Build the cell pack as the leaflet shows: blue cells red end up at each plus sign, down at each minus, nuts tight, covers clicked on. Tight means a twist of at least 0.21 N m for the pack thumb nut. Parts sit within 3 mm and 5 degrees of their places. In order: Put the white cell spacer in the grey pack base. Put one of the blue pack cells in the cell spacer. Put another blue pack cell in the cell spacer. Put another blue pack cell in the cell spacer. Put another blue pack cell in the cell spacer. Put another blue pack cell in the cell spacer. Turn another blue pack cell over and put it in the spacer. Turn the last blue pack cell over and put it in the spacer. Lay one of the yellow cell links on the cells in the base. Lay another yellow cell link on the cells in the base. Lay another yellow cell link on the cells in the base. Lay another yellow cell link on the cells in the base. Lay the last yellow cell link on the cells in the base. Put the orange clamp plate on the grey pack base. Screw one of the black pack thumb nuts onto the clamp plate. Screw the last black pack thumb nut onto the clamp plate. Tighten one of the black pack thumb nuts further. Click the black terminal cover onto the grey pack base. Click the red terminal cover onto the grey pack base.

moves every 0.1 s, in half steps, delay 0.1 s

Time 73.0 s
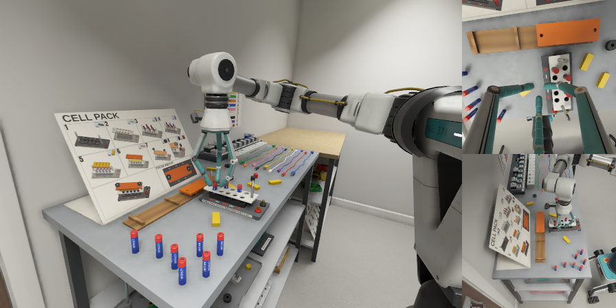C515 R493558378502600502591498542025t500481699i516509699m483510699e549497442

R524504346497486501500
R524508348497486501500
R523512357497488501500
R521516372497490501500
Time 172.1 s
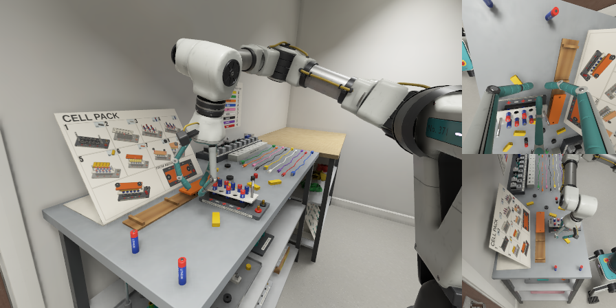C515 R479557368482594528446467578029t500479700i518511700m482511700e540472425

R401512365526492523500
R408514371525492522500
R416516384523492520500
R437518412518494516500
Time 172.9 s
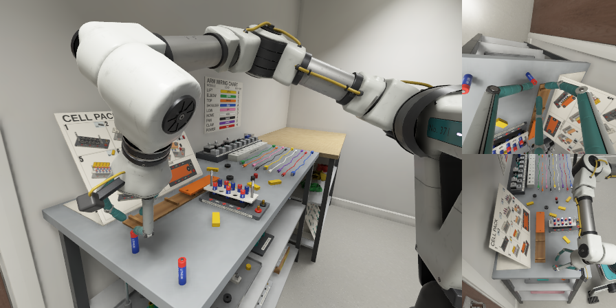C515 R455561339465582545450443565029t500479700i518511700m482511700e518474382

hold
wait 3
R502498501
hold
hold
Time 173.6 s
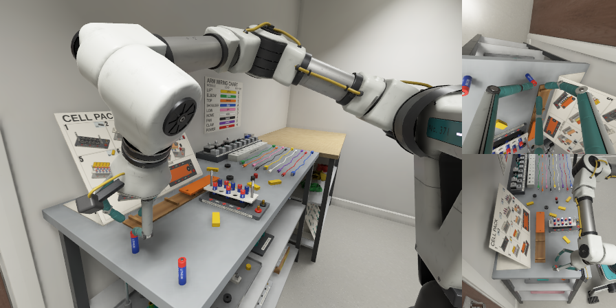C515 R455561339465582545450443565029t500479700i518511700m482511700e518474382

R503498499
hold
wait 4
R501520496502500501500
R501540496
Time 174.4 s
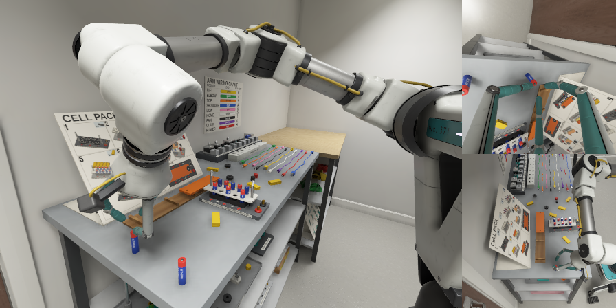C515 R455561339465582545450443565029t500479700i518511700m482511700e518474382

R502558494
R501556496
R501540496
hold
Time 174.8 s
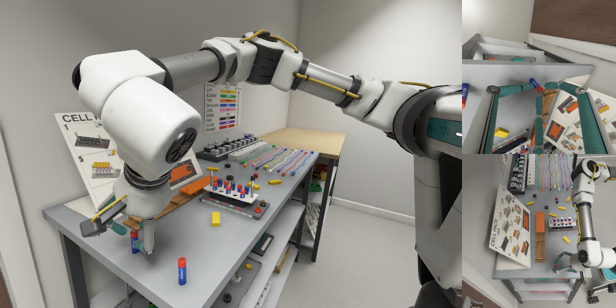C515 R455571339465582546450442565029t500479700i518511700m482511700e516479381

hold
hold
hold
Rt500506500i496497500m505497500
hold
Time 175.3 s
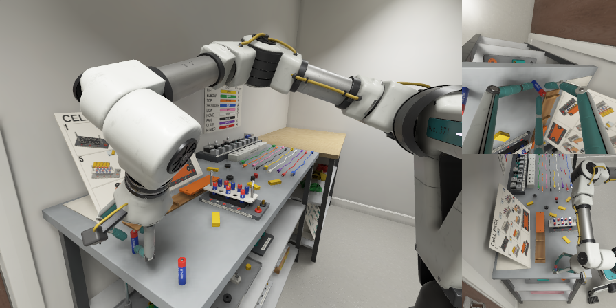C515 R455572338465582545450442565029t500479700i518511700m482511700e516479380

R503498499t500506500i496497500m505497500
Rt500502499i499500499m502499499
Rt500505498i494497498m506496498
Rt500501500i498499500m501499500
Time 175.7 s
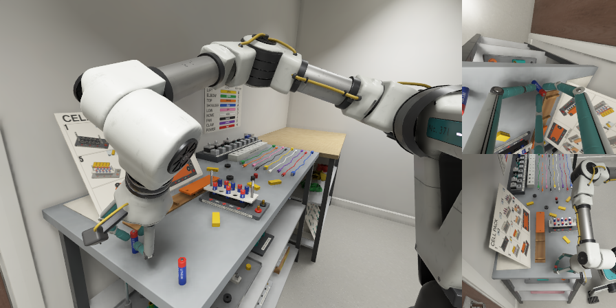C515 R455572339465582545450442565015t500487699i513507699m488507699e516479381

Rt500501500i498499500m503499499
Rt500501500i496499499m504498499
Rt500503499i495498498m506497498
hold
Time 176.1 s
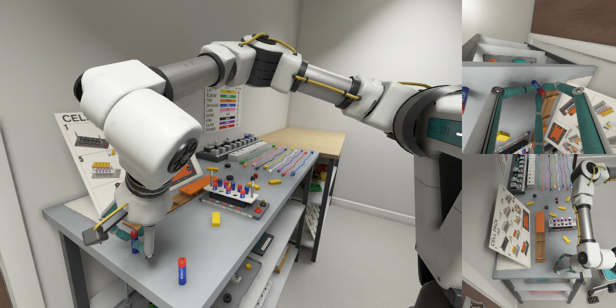C515 R455572339465582545450442565012t500489698i513507699m489505699e516479381

hold
R504486501497500497500
R508474507490500491500
R516468522475500480500
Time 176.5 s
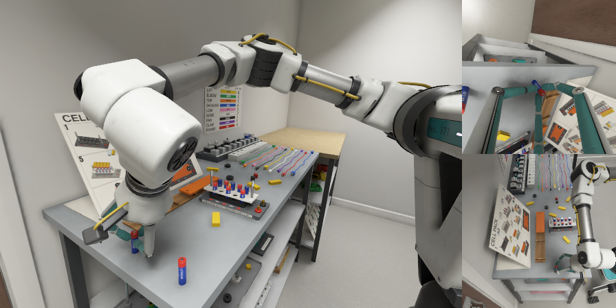C515 R455571339465582545449443565011t500490698i513506699m489505699e516479381

R524472537459500469500m505499499
R533482550444500458500
R537490557436500449500
R539498562431500445500
